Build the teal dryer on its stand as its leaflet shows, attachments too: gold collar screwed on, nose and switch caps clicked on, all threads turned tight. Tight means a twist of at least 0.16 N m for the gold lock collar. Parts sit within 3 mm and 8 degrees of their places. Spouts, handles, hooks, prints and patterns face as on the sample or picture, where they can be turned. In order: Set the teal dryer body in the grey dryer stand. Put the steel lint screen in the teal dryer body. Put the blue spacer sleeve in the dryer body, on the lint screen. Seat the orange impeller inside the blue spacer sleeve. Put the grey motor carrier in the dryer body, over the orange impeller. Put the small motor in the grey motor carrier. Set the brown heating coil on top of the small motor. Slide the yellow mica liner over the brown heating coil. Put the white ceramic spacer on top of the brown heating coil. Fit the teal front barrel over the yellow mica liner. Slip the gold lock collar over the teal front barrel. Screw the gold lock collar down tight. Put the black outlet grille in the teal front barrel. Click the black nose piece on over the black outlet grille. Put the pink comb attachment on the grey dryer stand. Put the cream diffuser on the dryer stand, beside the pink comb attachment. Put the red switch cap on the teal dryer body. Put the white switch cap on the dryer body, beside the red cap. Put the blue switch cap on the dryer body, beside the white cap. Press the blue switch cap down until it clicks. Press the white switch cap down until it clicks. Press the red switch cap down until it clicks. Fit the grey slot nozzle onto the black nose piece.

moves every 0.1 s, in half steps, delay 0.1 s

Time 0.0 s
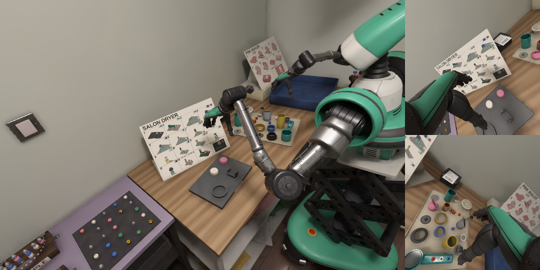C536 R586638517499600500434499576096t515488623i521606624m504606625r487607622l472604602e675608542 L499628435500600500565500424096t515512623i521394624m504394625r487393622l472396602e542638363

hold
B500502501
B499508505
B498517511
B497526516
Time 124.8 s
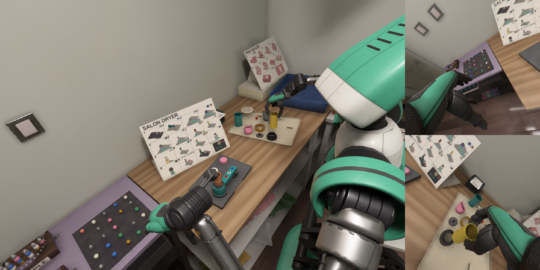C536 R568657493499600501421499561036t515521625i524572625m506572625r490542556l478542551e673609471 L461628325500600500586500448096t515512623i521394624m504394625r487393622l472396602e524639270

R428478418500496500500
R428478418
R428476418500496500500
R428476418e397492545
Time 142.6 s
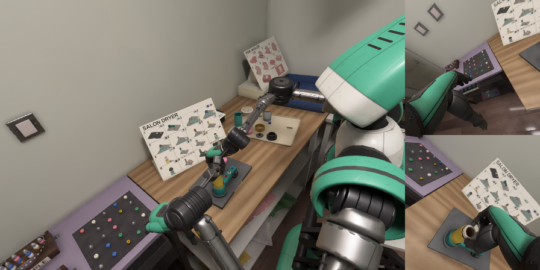C536 R489656403499600500422500562018t515524625i515570625m506545563r490542556l478542551e564603454 L461628325500600500586500448096t515512623i521394624m504394625r487393622l472396602e525638270

R499504502502500501500
R499506502
R500506500502500501500
R500506500
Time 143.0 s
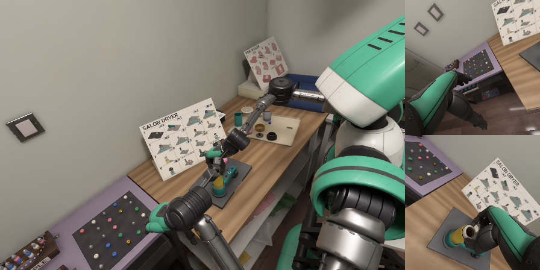C536 R489657404499600501422499562018t515524625i515570625m506545563r490542556l478542551e564603454 L461628325500600500586500448096t515512623i521394624m504394625r487393622l472396602e525638270

hold
hold
hold
Rt500505499i500495499
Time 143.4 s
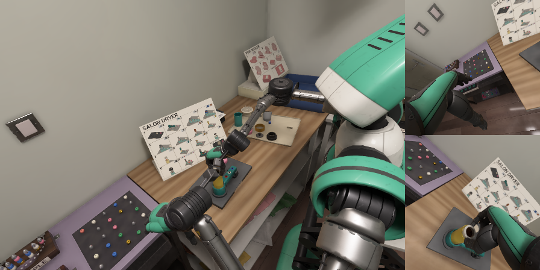C536 R489658404499600501422499562019t515524625i515570625m506545563r490542556l478542551e563604454 L461628325500600500586500448096t515512623i521394624m504394625r487393622l472396602e524638270

R502500501t500501500i500499500
Rt500499500i500501500
R500500500t500498500i500502500
R500496500t500498500i500502500
R500492500t500497500i500503500
R500484500t500494500i500505500m500499504r500500503l500499503
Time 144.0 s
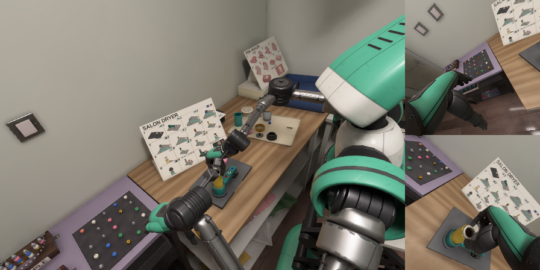C536 R489658404499600501422499562022t515522625i515572626m506545563r490542556l478542551e563604454 L461628325500600500586500448096t515512623i521394624m504394625r487393622l472396602e525638270

R500478500m500498507r500499504
R500478500t500497500m500498507r500498508l501498506
R502482501m500499507l500499504
R502488499m500500505l500500503
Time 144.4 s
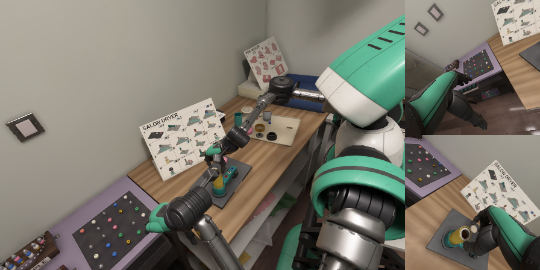C536 R489653404499600501422499562028t515517625i515577626m506543570r490540563l479540556e564602454 L461628325500600500586500448096t515512623i521394624m504394625r487393622l472396602e525638270

Rr500500502l500500502
Rr500500502
hold
Rm500500501l500500501
Rt500497500i501504501m500500505
Rt500488501i503514501m499505523
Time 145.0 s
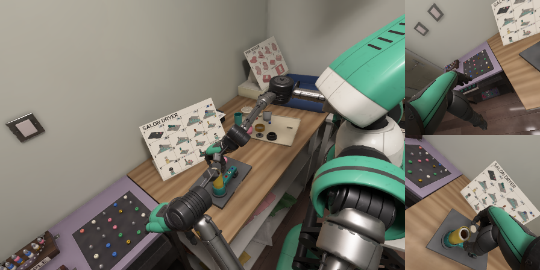C536 R489653404499600501422499562028t515517625i515577626m506543574r490540566l478540558e564602454 L461628325500600500586500448096t515512623i521394624m504394625r487393622l472396602e525638270

Rt500478500i505520500m498529544l501499501
Rt500475498i506523498m499552544
Rt500482497i506516497m500556528
Rm502535508
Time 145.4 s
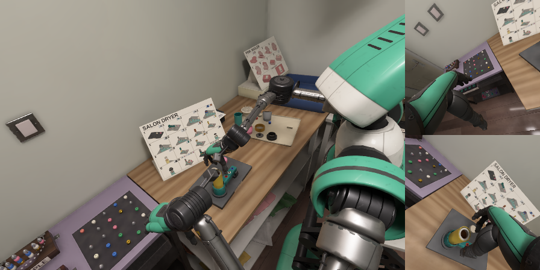C536 R489653403499600501422499562081t515494625i520601626m504578622r490540566l479539560e564602454 L461628325500600500586500448096t515512623i521394624m504394625r487393622l472396602e525638270

Rm502518500
Ri501503499
hold
hold
